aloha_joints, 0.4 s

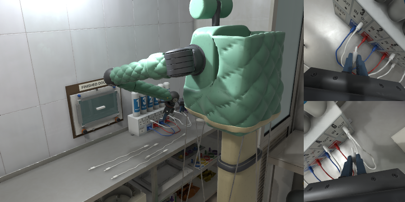R joints 59 64 -97 120 -148 60 -83, 629 -329 137, 42 -1 -91, -34 -93 -15, 12. L joints 78 11 -118 108 -136 79 -36, 609 -117 137, 42 9 -90, 51 -85 15, 12. Torso joints 926. Base. Camera -764 1078 880, 75 -59 -31, -63 -78 -4
[1.356, 0.191, -2.053, 1.877, -2.367, 1.383, -0.628, 0.11, 1.031, 1.125, -1.690, 2.103, -2.578, 1.044, -1.448, 0.11, 0.926, 0.000, 0.000, 0.000]

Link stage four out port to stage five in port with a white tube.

[1.405, 0.187, -2.074, 1.804, -2.398, 1.140, -0.921, 0.00, 1.103, 1.093, -1.717, 2.013, -2.416, 0.840, -1.818, 0.00, 0.926, 0.000, 0.000, 0.000]
